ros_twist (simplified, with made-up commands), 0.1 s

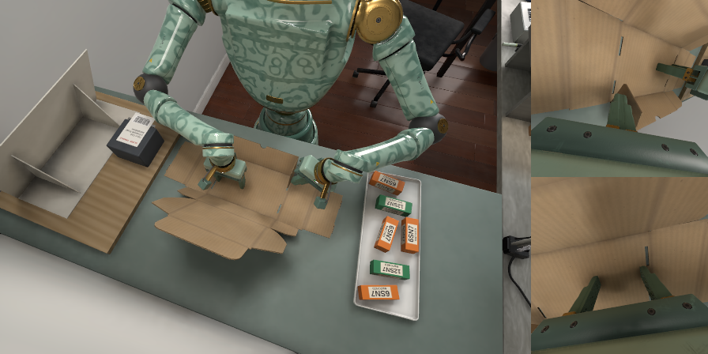R 459 -45 15, 1 0 -100, -1 -100 0, 70. L 412 153 56, -3 -56 -82, -9 -82 56, 0. Base. Camera 765 210 820, -40 -17 -90, -33 94 -4

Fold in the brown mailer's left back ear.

right_twist: {linear: {x: 0.000, y: 0.000, z: 0.000}, angular: {x: 0.00, y: 0.00, z: 0.00}}
right_gripper: {position: 0.070}
left_twist: {linear: {x: 0.097, y: 0.148, z: -0.008}, angular: {x: -0.30, y: 0.01, z: 0.21}}
left_gripper: {position: 0.001}
cmd_vel: {linear: {x: 0.000, y: 0.000}, angular: {z: 0.00}}
